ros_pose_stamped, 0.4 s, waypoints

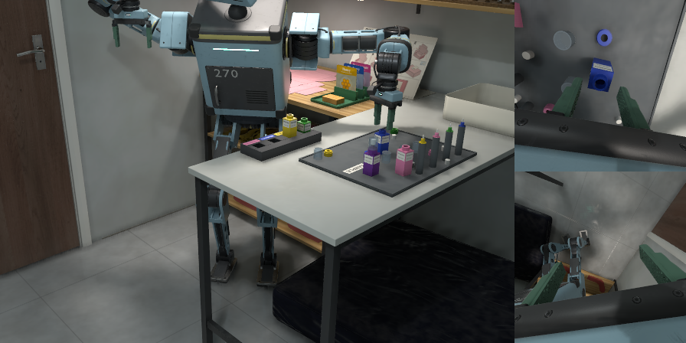R 268 -360 338, 0 0 -100, 0 -100 0, 110. L 359 547 114, 0 0 -100, -78 -62 0, 53. Base. Camera 2261 421 736, -91 -15 -40, -16 99 0
right_pose: {position: {x: 0.2682, y: -0.3599, z: 0.3385}, orientation: {x: -1.000, y: 0.000, z: -0.001, w: 0.000}}
right_gripper: {position: 0.1100}
left_pose: {position: {x: 0.3588, y: 0.5470, z: 0.1142}, orientation: {x: 0.901, y: -0.433, z: 0.000, w: 0.001}}
left_gripper: {position: 0.0525}
base: {forward: 0.0000, left: 0.0000, turn_left: 0.000}

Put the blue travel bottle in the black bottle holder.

right_pose: {position: {x: 0.2683, y: -0.3599, z: 0.3384}, orientation: {x: -1.000, y: 0.000, z: -0.001, w: 0.000}}
left_pose: {position: {x: 0.3598, y: 0.5464, z: 0.0678}, orientation: {x: 0.901, y: -0.434, z: -0.002, w: -0.003}}
base: {forward: 0.0001, left: -0.0001, turn_left: 0.000}
